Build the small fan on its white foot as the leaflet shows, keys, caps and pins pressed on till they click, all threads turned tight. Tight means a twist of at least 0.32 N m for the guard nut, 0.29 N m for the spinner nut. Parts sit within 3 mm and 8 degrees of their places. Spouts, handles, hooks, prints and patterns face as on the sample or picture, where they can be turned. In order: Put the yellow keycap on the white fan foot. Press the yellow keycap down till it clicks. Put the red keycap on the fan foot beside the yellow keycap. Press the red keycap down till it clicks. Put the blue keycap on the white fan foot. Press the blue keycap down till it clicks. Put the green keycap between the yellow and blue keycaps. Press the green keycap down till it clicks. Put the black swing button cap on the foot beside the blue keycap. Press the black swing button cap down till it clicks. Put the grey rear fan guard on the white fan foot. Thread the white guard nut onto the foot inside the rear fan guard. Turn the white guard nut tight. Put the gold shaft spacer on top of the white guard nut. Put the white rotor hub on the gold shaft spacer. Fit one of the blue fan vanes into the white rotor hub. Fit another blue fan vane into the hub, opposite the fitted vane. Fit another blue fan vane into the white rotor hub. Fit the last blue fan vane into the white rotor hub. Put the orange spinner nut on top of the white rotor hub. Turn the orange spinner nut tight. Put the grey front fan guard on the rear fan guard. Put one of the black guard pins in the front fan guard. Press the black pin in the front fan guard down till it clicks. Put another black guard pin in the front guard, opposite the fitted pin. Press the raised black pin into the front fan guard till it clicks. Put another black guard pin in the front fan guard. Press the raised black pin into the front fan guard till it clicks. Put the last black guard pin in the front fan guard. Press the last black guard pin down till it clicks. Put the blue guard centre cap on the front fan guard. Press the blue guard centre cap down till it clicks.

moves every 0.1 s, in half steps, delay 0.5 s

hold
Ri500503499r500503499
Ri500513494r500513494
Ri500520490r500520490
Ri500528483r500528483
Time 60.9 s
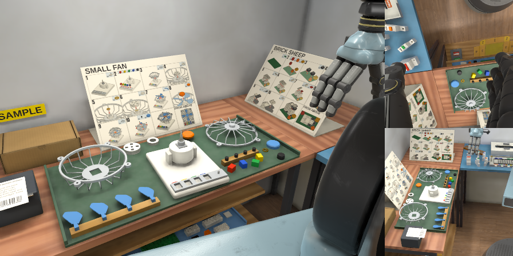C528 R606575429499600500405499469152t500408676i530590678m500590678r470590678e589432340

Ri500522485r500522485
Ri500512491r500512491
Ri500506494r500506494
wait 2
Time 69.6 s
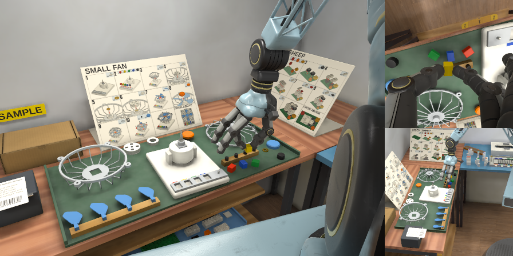C528 R544620447490599498403490477013t500480676i530600673m500516678r470600673e577459383

R412500440499488502500
R415502443500488500500
R423508449500488500500
R442518463500492500500
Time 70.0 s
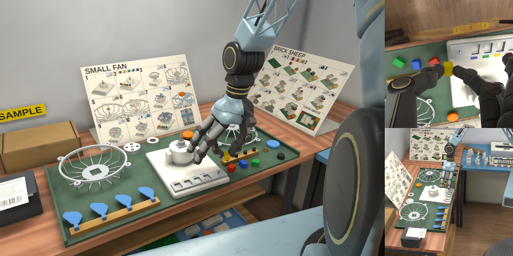C528 R526619435491600497406490468013t500480676i530600673m500516678r470600673e565453382

R460524475499494502500
R479526485
R494522494
hold
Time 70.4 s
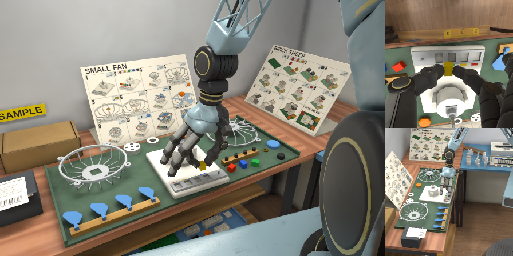C528 R508620423491600496409490460013t500480676i530600673m500516678r470600673e553451380

R502502501
hold
hold
R500502500
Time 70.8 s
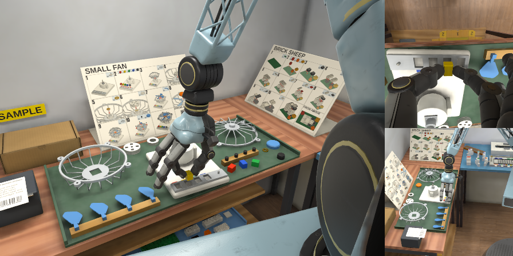C528 R500624418490599496411490456013t500480676i530600673m500516678r470600673e546452382

R498506499
R498512499
R500514500
R500510500
R500506500
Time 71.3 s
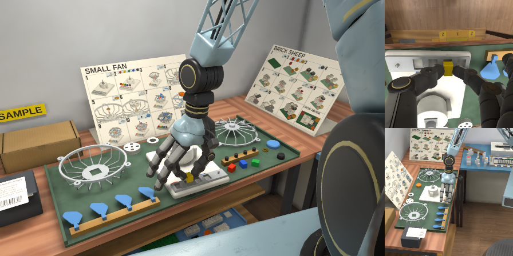C528 R500625418490599495411489456013t500480676i530600673m500516678r470600673e546453383

hold
hold
hold
Rt500503499m500496499
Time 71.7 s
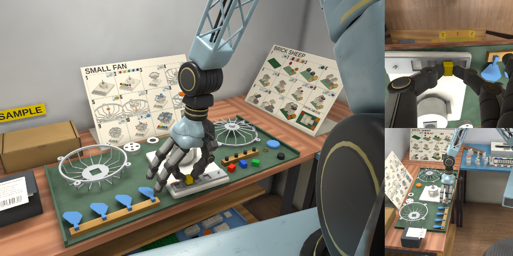C528 R500627418490599495411489456013t500480676i530600673m500516678r470600673e545455385

R500498500t500501500m500499500
Rt500499500m500501500
hold
Rt500498500m500501500
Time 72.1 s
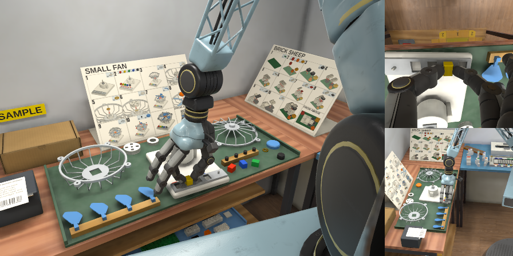C528 R500628418490599495411489456013t500480676i530600673m500516678r470600673e544455385

hold
Rt500496500m500503500
hold
Rt500498500i500512493m500504500r500512493
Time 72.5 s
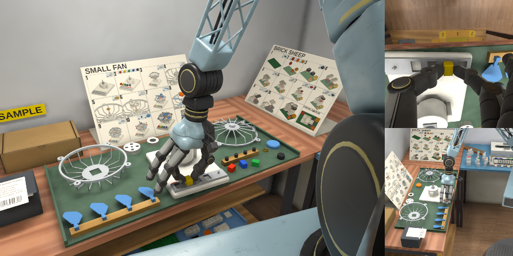C528 R500628418490599496411489456015t500479676i530600673m500518678r470600673e544455385

Ri500515491r500515491
Ri500516490r500516490
Ri500513491r500513491
Ri500510492r500510492
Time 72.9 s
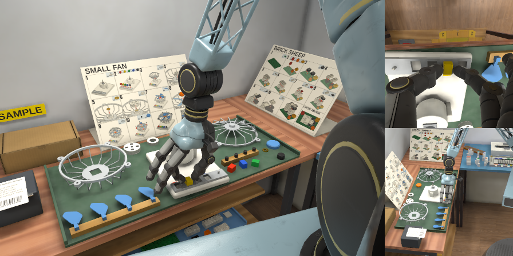C528 R500628418490599496411489456020t500477676i530600673m500519678r470600673e544455385

hold
hold
R500492500i500504496r500504496
R498482499
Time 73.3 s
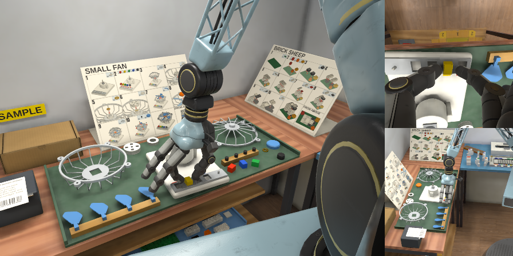C528 R500628418490599496411489456024t500475676i530616664m500522678r470616664e544455385

R489476495501500498500
R480478490
R472488487501500498500i500503497r500503497
R474500488501500498500
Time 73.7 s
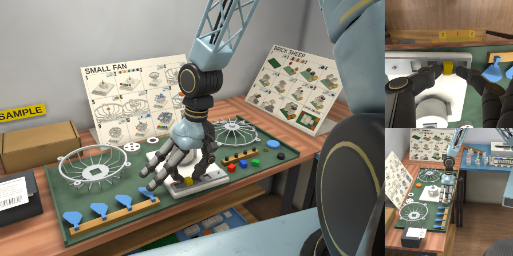C528 R500628418490599495411489456024t500475676i530621660m500522678r470621660e544455385

R484508491
R493510496
R500512500i500503497r500503497
R502514501
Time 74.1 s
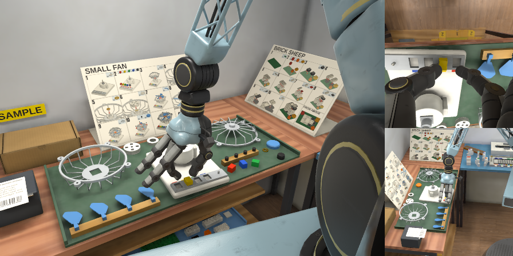C528 R497623417491600496411490456024t500475676i530621660m500522678r470621660e543452382

R500516500
R498520499t500498501i500503497r500503497
R498522499
R496524499t500495503i500503497r500503497
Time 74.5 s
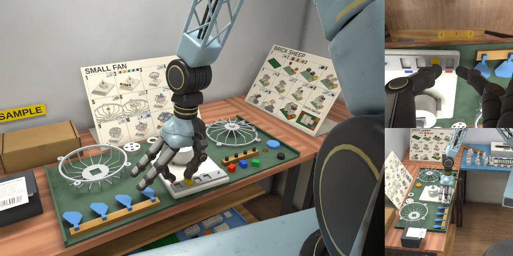C528 R494625415492600496411491456024t500475676i530620661m500523678r470620661e539452382

Ri500503497r500503497
Rt500493504i500503497r500503497
hold
Rt500492505i500505496r500505496
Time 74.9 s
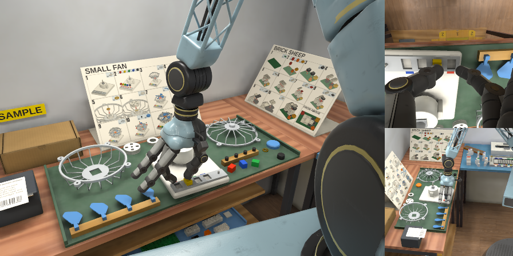C528 R495626415493600497410492457021t500479674i530619662m500523678r470619662e537453382

Rt500492505
Rt500491505
R498520499t500490505i500505496r500505496
R498510499i500504496r500505496
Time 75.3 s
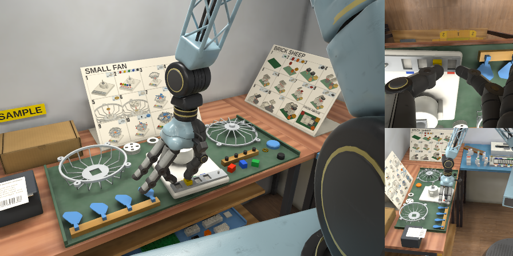C528 R495626415494600497410493456021t500479674i530616664m500523678r470616664e536453382

R498496499499502504500t500488505m500501500
R500476500499510504500t500489504i500504496
R506456502499522504500t500491502
R513440506499542502500t500501499
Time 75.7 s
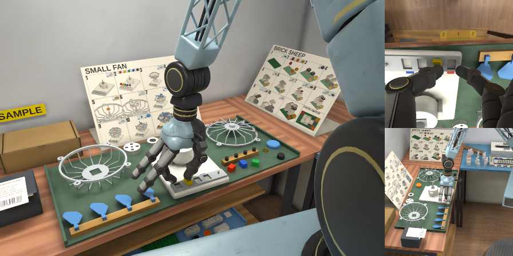C528 R495626415494600497410493456021t500478675i530621661m500523678r470621661e536453382

R520440510499556502500t500506497
R526448518500566500500t500507497
R536458526500568500500
R543468530500568500500i500505496
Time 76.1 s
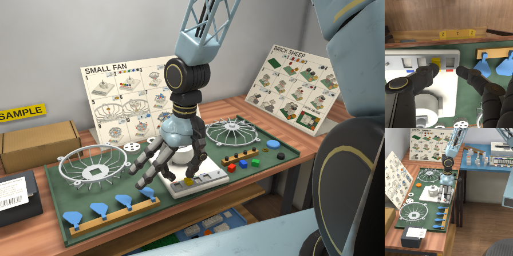C528 R495623415493600497408492461032t500468679i530621661m500523678r470624657e537451380

R549478532498568499500
R550486534498568499500i500503497
R552492537498568499500
R552498537501568498500
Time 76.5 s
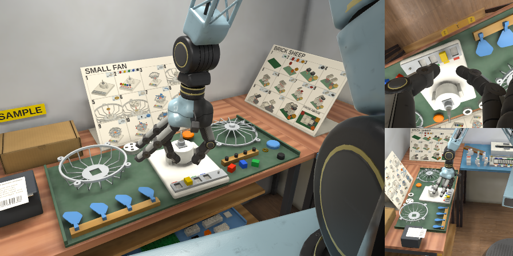C528 R499611418492600500400492501028t500472677i530621660m500523678r470625657e539442371

R552502535501568498500
R550508534501568498500
R552512537500566500500
R548520534500566500500
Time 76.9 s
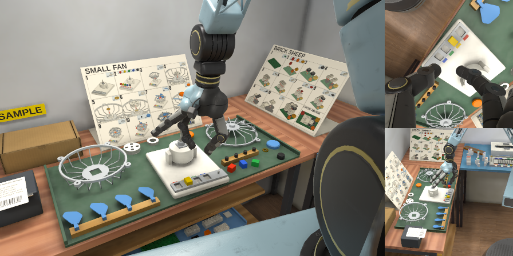C528 R509607425493600503413492548027t500474676i530625657m500523678r470625657e539439367

R546526533498568499500
R541536529498568499500
R535544528501566498500
R527548521501562498500
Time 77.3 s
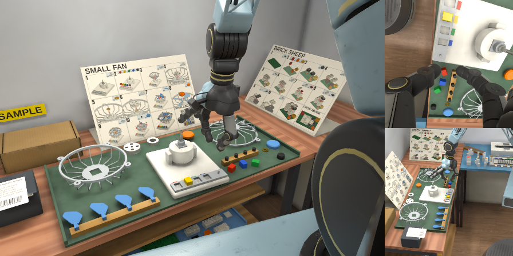C528 R520607433496600505447493584026t500474676i530625657m500523678r470625657e536440367

R517550514500558500500
R512548508500546500500
R509542505500534500500
R502530501500522500500
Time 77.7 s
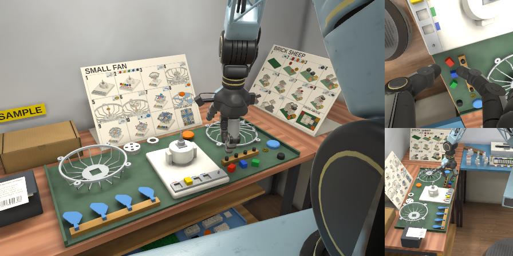C528 R530614439499600505493495600026t500474676i530625657m500523678r470625657e533445373

R500520500502512501500
R500510500
hold
hold
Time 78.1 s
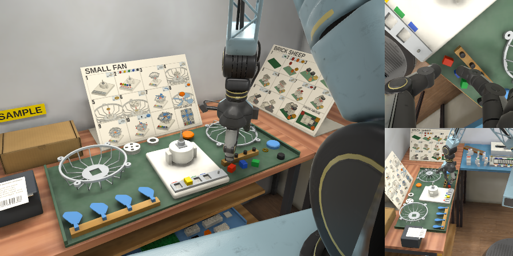C528 R533624442501600504531495595026t500474676i530625657m500523678r470625657e527453380

hold
R503502497504500501500t500498500m500503500
R506506495511498505500
R506510494516498509500
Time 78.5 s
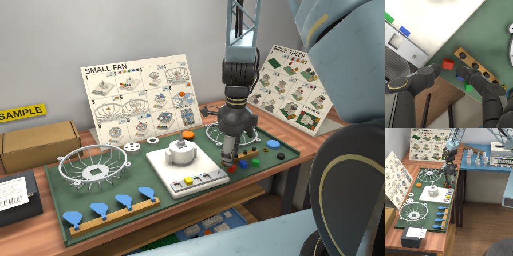C528 R534627442501600505538495592026t500474676i530625657m500523678r470625657e525456383

R507514496520498510500e575494506
R505522497517498507500e565504512
R503528497e542516519
R500528500e523518520
R500520500e512514514
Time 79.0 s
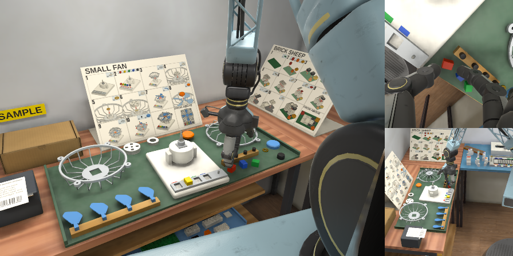C528 R534628442500600508538492592029t500473676i530625657m500525678r470625657e528455383

R500508500e506508506
Rt500499500e501502502
R500504500
Rt500501500m500499500
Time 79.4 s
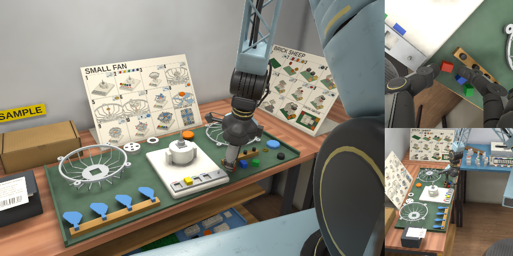C528 R535632441495598519537484592031t500472676i530625657m500526678r470625657e540456385

Rt500504500m500495500
R500502500t500505500m500494500
Rt500505500m500494500
Rt500505500m500494500
